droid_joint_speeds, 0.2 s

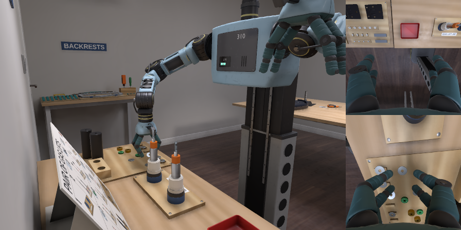R joints 51 54 -85 109 60 -73 63, 386 -209 61, -1 0 -100, 100 -8 -1, 39, tips 19 -28 131, 19 28 131, -19 27 131, -19 -27 131. L joints -37 87 67 126 106 -115 127, 321 371 412, 0 0 -100, 0 -100 0, 112, tips 19 66 131, 19 -66 131, -19 -66 131, -19 66 131. Torso joints 775. Base. Camera 758 632 416, -50 -84 -21, -86 51 0

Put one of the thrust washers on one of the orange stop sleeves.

[-0.03, -0.01, -0.17, -0.19, -0.05, 0.25, -0.20, 0.65, 0.000, 0.000, 0.000, 0.000, 0.000, 0.000, 0.000, 0.000, 0.000, 0.000, 0.000, 0.000, 0.00, 0.01, 0.00, -0.01, 0.01, -0.01, 0.00, 0.00, 0.000, 0.000, 0.000, 0.000, 0.000, 0.000, 0.000, 0.000, 0.000, 0.000, 0.000, 0.000, -0.004, 0.000, 0.000, 0.00]
